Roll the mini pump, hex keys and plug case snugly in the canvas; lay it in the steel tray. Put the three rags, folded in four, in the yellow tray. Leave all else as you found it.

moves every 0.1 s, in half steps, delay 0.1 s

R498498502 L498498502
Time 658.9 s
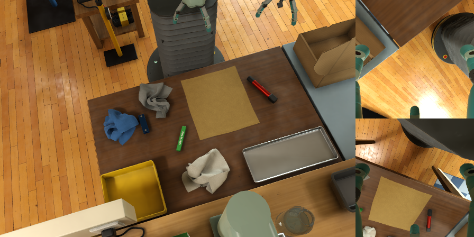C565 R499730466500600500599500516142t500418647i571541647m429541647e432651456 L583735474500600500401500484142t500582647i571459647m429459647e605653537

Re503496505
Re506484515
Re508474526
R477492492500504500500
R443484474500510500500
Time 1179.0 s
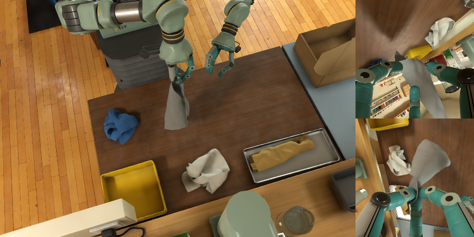C565 R485695372504596473534524591000t500494645i507508646m495506645e417657405 L515746413461551423589500455044t500530646i526485647m474485646e569719521

hold
hold
hold
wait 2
R491496505501494492500 L501494492507500497500
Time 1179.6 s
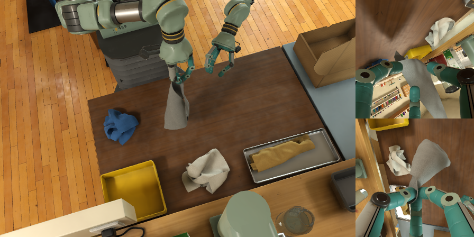C565 R485695372504596473534524591000t500494645i507508646m495506645e417657405 L515746413461551423589500455044t500530646i526485647m474485646e569718521

R487496508505486485500 L509488481513500494500
R482496511508478477500 L513484472519500493500
R480496511508476475500 L515482468521500493500
R480496513509474473500 L515484470521500493500
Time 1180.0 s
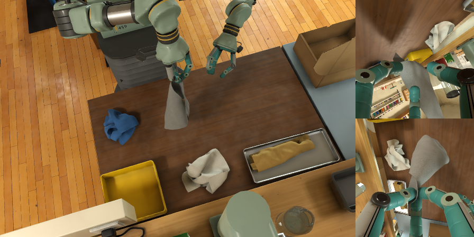C565 R484695373513596476529520594000t500494645i507508646m495506645e411657402 L517745410463557427589501455044t500530646i526485647m474485646e570715517

R481496515509474473500 L517482470522500491500
R481496517509474473500 L517482470522500491500
R481496515509474473500 L517482470522500491500
R482496513509476473500 L517482470522500491500e501440443
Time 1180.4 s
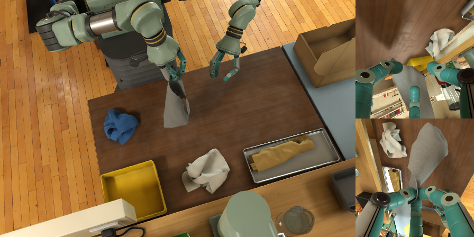C565 R482695376529594483518512598000t500494645i507507646m495506645e400660394 L520744405465567434589503455044t500530646i526485647m474485646e572708508

R482496513509476473500 L517482468522500491500
R482496513509474473500 L517482468522500491500
R482496513508474475500 L515482468522500491500
R484498513508476477500 L510482467523500494500
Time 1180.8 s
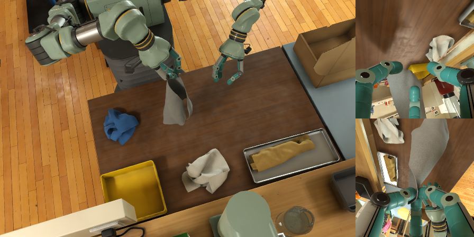C565 R481695378544589492507506600000t500494645i507507646m495506645e390667388 L523742401468575443589504455044t500530646i526485647m474485646e572700499

R484498511505480481500 L502482464523500496500
R486498512505482485500 L496484461525500498500
R486498512504482487500 L495486459524500500500
R488498512504482487500 L493486458526498500500
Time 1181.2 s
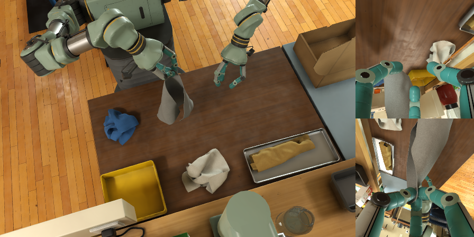C565 R479695379553585500496503600000t500494645i507507646m495506645e384673383 L524740395469583453589508456044t500530646i526485647m474485646e570690489

R486498512504482487500 L493486458526498500500
R486498512505482485500 L491484458526498500500
R486498512505482485500 L491484458524500500500
R488498512504482487500 L491484458524500500500
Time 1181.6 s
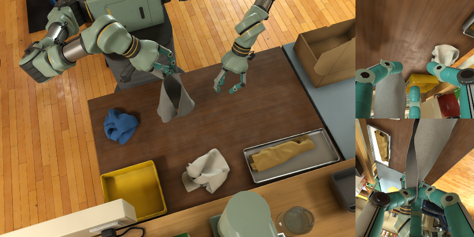C565 R478695381559580507486501599000t500494645i507507646m495506645e381678381 L523738389469588465590514458044t500530646i526485647m474485646e566682477

R488498512504482487500 L491486460525500498500
R488498512504482487500 L492484460525500498500
R488498512504482487500 L492484460524500500500
L493488470e470492438
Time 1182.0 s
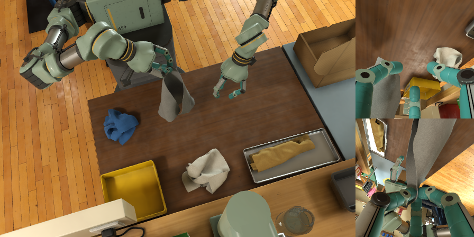C565 R476695383563576515477500597000t500494645i507507646m495506645e378684379 L523737383470592477590519460044t500530646i526485647m474485646e560676466

R493498507503492494500 L493492483510500500500e482500461
hold
L498496502
hold
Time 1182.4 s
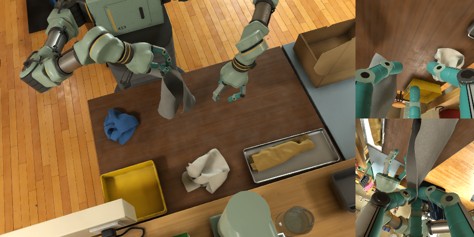C565 R476695384565574519473499596000t500494645i507507646m495506645e377687378 L522736380470594483590522461044t500530646i526485647m474485646e556675459

hold
R496498499
hold
L498498502
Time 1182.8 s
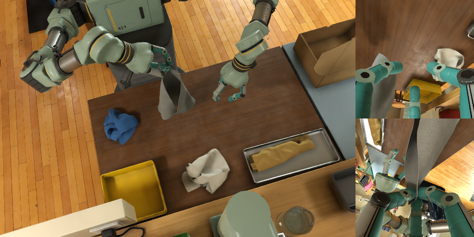C565 R476695384565573519472499596000t500494645i507507646m495506645e377687378 L522736380470594483590522461044t500530646i526485647m474485646e556675459

R498498500 L498498502
hold
hold
hold
